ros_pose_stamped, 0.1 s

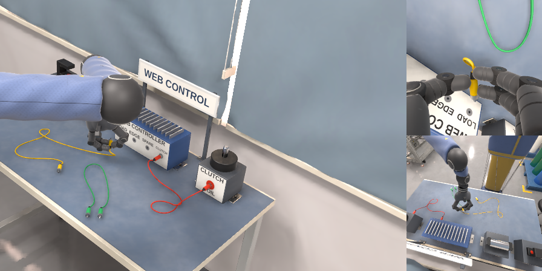R 790 -211 893, 33 1 -95, -62 76 -20, 5, tips 0 -16 158, 15 7 160, -15 15 159. Camera -152 -1418 1925, 66 54 -52, 69 -71 13
pose: {position: {x: 0.7903, y: -0.2114, z: 0.8926}, orientation: {x: -0.344, y: 0.924, z: -0.052, w: 0.157}}
gripper: {position: 0.0046}
thumb: {thumb_x: 0.0000, thumb_y: -0.0162, thumb_z: 0.1579}
index: {index_x: 0.0152, index_y: 0.0068, index_z: 0.1602}
middle: {middle_x: -0.0152, middle_y: 0.0149, middle_z: 0.1594}

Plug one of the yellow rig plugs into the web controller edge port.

pose: {position: {x: 0.8159, y: -0.2103, z: 0.8876}, orientation: {x: -0.187, y: 0.979, z: -0.015, w: 0.080}}
gripper: {position: 0.0000}
thumb: {thumb_x: 0.0000, thumb_y: -0.0018, thumb_z: 0.1490}
index: {index_x: 0.0152, index_y: -0.0066, index_z: 0.1520}
middle: {middle_x: -0.0152, middle_y: 0.0035, middle_z: 0.1534}
